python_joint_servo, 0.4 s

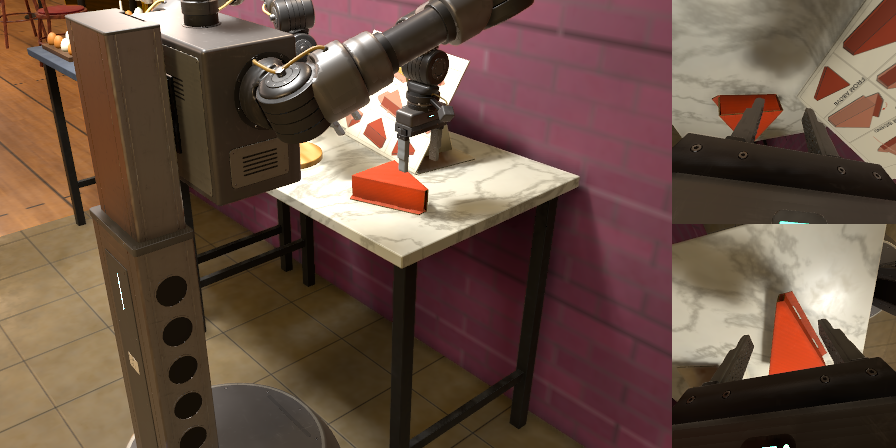R joints 116 20 -118 117 -61 13 92, 461 -142 916, 0 3 -100, -100 -6 0, 85. L joints 109 27 -108 137 -61 -25 109, 459 102 935, 42 -32 -85, 91 11 40, 50. Torso joints 667. Base. Camera -537 -1165 1497, 53 71 -46, 79 -61 -2
right.servo_j([2.020, 0.341, -2.066, 2.044, -1.057, 0.228, 1.600])
right.gripper.move(0.085)
left.servo_j([1.905, 0.470, -1.878, 2.398, -1.065, -0.430, 1.905])
left.gripper.move(0.050)
torso.move(0.667)
base.move(0.000, 0.000, 0.000)

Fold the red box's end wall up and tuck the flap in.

right.servo_j([2.022, 0.343, -2.064, 2.051, -1.058, 0.228, 1.605])
left.servo_j([1.905, 0.469, -1.878, 2.399, -1.065, -0.431, 1.907])
